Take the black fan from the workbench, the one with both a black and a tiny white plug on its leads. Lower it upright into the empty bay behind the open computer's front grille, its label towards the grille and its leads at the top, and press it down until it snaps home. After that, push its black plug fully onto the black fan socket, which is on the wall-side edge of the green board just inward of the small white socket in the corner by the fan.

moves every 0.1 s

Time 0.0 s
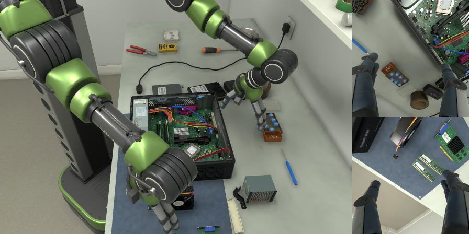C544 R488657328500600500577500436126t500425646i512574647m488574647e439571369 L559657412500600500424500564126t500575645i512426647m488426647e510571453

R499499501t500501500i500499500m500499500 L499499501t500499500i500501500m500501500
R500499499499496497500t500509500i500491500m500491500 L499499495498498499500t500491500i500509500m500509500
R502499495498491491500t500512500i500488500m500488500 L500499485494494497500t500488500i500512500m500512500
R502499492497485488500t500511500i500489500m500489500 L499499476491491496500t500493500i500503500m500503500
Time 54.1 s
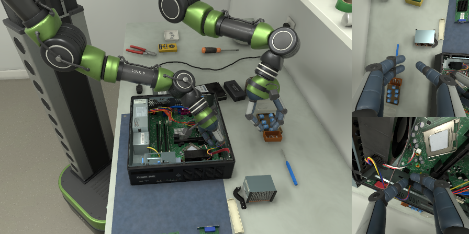C544 R538676398536593495445525580006t500487644i512508645m488512647e428594413 L571644387523588459403521491022t500520645i512481647m488481646e506584463

hold
R499499500
hold
hold
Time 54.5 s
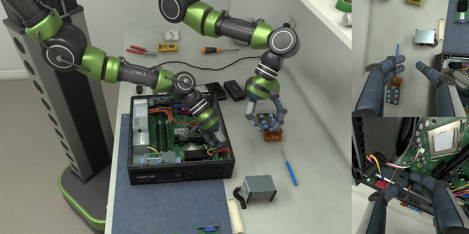C544 R538676397536593495444526578006t500487644i512508645m488512647e429594413 L571644387523588459403521491022t500520645i512481647m488481646e506584463

R500503496500500499500
R502507493500499499500
R503510490499499498500
R503510490499499498500
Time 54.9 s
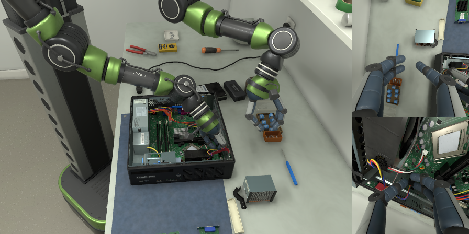C544 R539678395537593495443527578006t500487644i512508645m488512647e431593412 L571644387523588459403521491022t500520645i512481647m488481646e506584463

R502510493
R501509496
R501508499
R501505500
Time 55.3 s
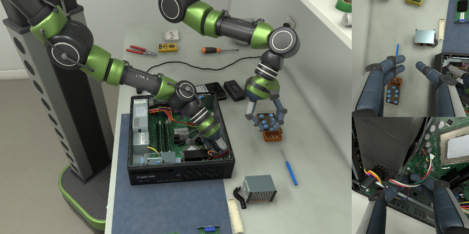C544 R540681394538592494443528577006t500487644i512508645m488512647e434591411 L571644387523588459403521491022t500520645i512481647m488481646e506584463

hold
hold
R499501500
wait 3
R499501500501500500500
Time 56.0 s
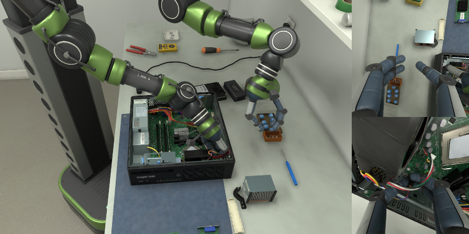C544 R541682394539592494444529577006t500487644i512508645m488512647e435590411 L571644387523588459403521491022t500520645i512481647m488481646e506584463

R500502500502501499500
R500502501
hold
R501501502
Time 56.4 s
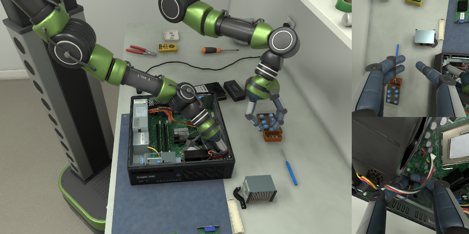C544 R541683394540592495445528578006t500487644i512508645m488512647e436590411 L571644387523588459403521491022t500520645i512481647m488481646e506584463

hold
R501501501503499500500
R500501500504498501500
R500502499506498501500
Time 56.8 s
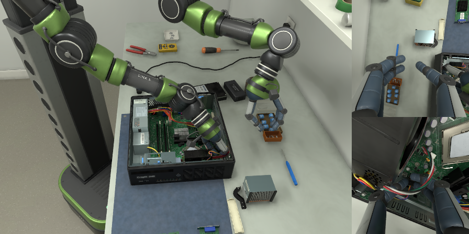C544 R541683394540592496445527579006t500487644i512508645m488512647e436590411 L571644387523588459403521491022t500520645i512481647m488481646e506584462

R499502499506498501500
R499502499
R499502499503499500500
R499501500501500501500
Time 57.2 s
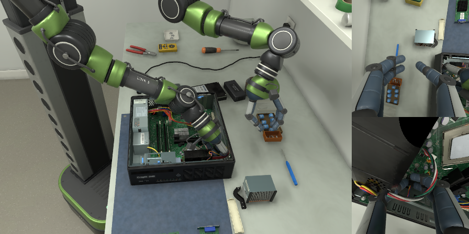C544 R541684394539592502443523579006t500487644i512508645m488512647e436590410 L571644387523588459403521491022t500520645i512481647m488481646e506584462

R498501500501501502500
R498501500501501503500
R498501499501501504500
hold
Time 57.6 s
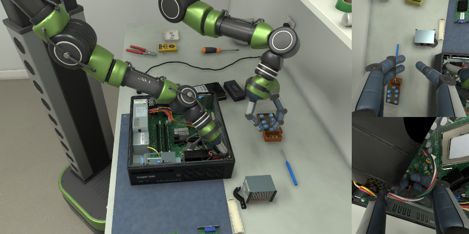C544 R541684394538593502444521580006t500487644i512508645m488512647e437590410 L571644387523588459403521491022t500520645i512481647m488481646e506584462

hold
hold
hold
R497501500501500499500
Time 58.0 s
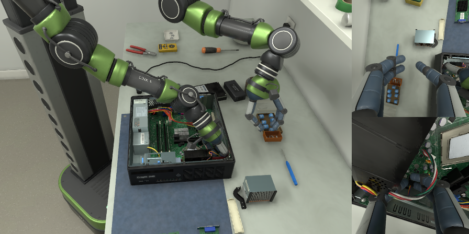C544 R541684393536593502444520580006t500487644i512508645m488512647e437589410 L571644387523588459403521491022t500520645i512481647m488481646e506584463

hold
R496501499501500499500
R497501499
hold
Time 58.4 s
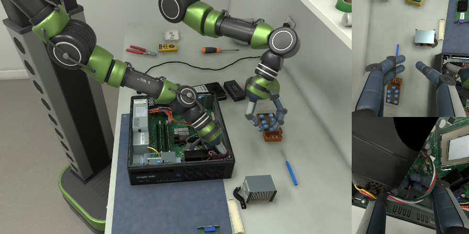C544 R540684393538593502444521580006t500487644i512508645m488512647e436590410 L571644387523588459403521491022t500520645i512481647m488481646e506584463

hold
hold
Rm500495498
Rt500501500i500503501m500499499
Rt500497501i500507502m500503500
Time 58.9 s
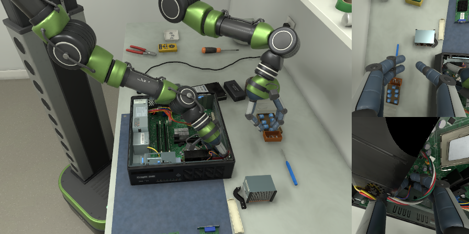C544 R540684393538593502444521580006t500487644i512509645m488512647e436590410 L571644387523588459403521491022t500520645i512481647m488481646e506584463

Rt500496501i500507502m500504500
Rt500496501m500504500
Rt500496501i500504501
R499498500t500496501i500505501m500501500
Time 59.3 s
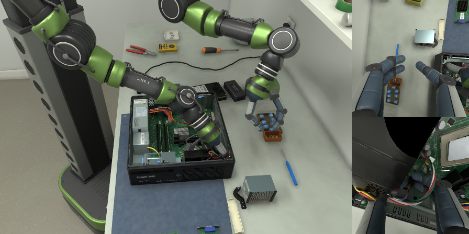C544 R540684393538593502444521580013t500484645i512512646m488516646e436590410 L571644387523588459403521491022t500520645i512481647m488481646e506584462

R499495500i500506501
R499492500
R499489500t500497501
R499489502i500500501
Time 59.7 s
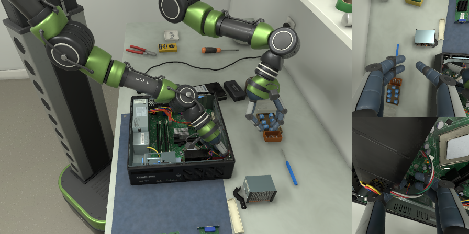C544 R540682393537593502444520580017t500483646i512518647m488516646e434591410 L571644387523588459403521491022t500520645i512481647m488481646e506584463

R497492505500501502500t500497500i500499500
R496495508500502503500i500498500
R496498509500502504500
R497501507500502503500t500501500
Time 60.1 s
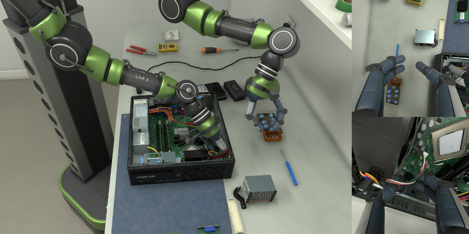C544 R539680395535594502445519581019t500480646i512517647m488516646e433592411 L571644387523588459403521491022t500520645i512481647m488481646e506584463

R498504505t500502500
R498506503
R497507501t500502500
R497508501
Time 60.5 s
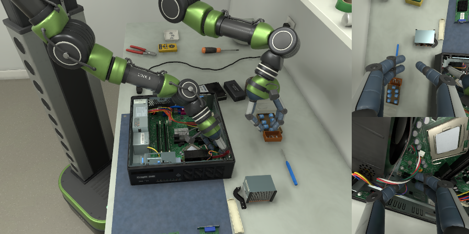C544 R539681396533594501446518582018t500481646i512516647m488516646e435591411 L571644387523588459403521491022t500520645i512481647m488481646e506584463

R497510501t500503500
R496510501
R496510501
Rt500503500
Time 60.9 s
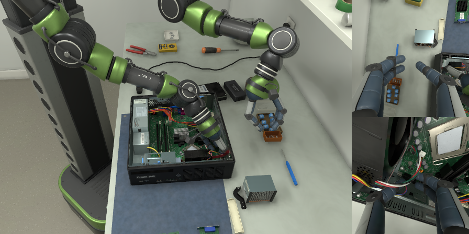C544 R540682396534594501446519582018t500482645i512516647m488516646e436590411 L571643387523588459403521491022t500520645i512481647m488481646e506583462

R495509500
hold
R495509501t500503501
hold
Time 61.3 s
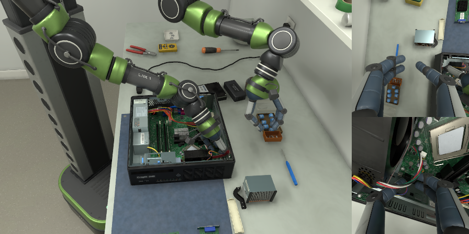C544 R540682396535594500446520582016t500483645i512516647m488516646e436590411 L571644387523588459403521491022t500520645i512481647m488481646e506583462

hold
hold
R495502502
R495495502
R495485502
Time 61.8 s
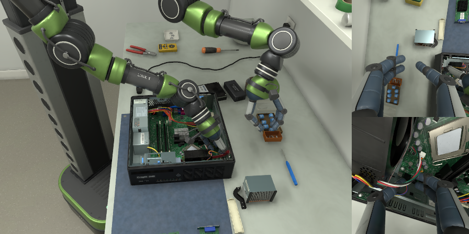C544 R539682396534594501446519582017t500482646i512516647m488516646e435591411 L571644387523588459403521491022t500520645i512481647m488481646e506584462

R494475502t500499500i500504500m500504500
R492464503t500497499i500505500m500505500
R490459503t500498499i500502500m500502500
R490457503t500490499i500509500m500509500
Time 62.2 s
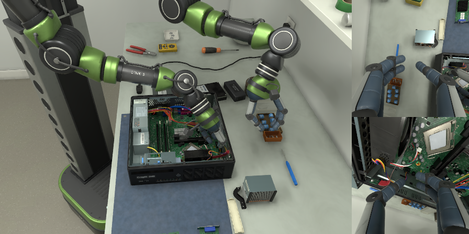C544 R537671397533594501446518582023t500480646i512520647m488520647e426595411 L571644387523588459403521491022t500520645i512481647m488481646e506584463

R492458503t500489500i500510500m500510500
R495471502t500490500
hold
hold
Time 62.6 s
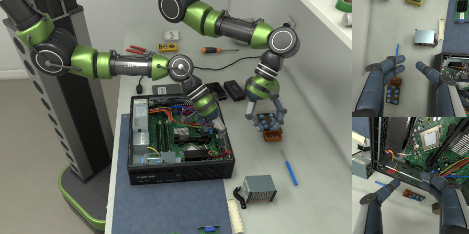C544 R535660398533594501446518582042t500470646i512529647m488529647e422597412 L571644387523588459403521491022t500520645i512481647m488481646e506584462

R499499500
hold
hold
hold
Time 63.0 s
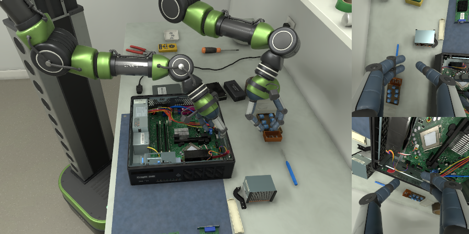C544 R535660398533594501446518582044t500469646i512530647m488530647e422597412 L571644387523588459403521491022t500520645i512481647m488481646e506584463

hold
hold
hold
hold
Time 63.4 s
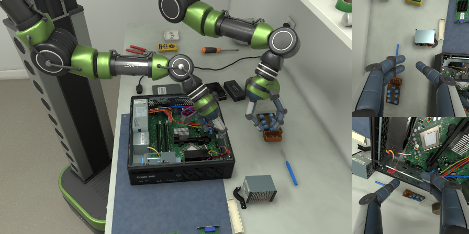C544 R535660398533594501446518582044t500469646i512530647m488530647e422597412 L571644387523588459403521491022t500520645i512481647m488481646e506584462

hold
R498499500
done
